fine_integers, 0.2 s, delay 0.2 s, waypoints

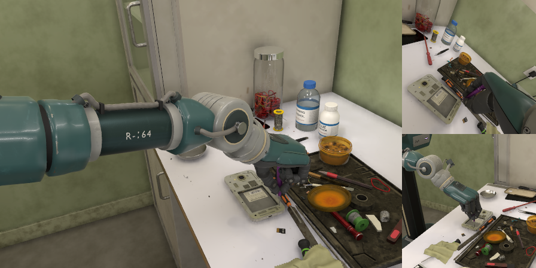R 658 -341 63, 12 6 -99, 98 17 13, 0, tips 15 41 124, 24 56 126, 6 53 125, -10 41 62, -21 40 56. Camera 398 -757 447, 26 83 -49, 94 -33 -8
65772,-34068,6345,19845,23648,1907,0,1461,4137,12400,2447,5560,12646,626,5328,12467,-967,4091,6168,-2146,4014,5554

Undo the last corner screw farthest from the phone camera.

65747,-33816,6357,24170,18833,1818,34,1515,4497,12291,2363,5006,12505,638,5384,12503,-983,4014,6128,-2119,4013,5552
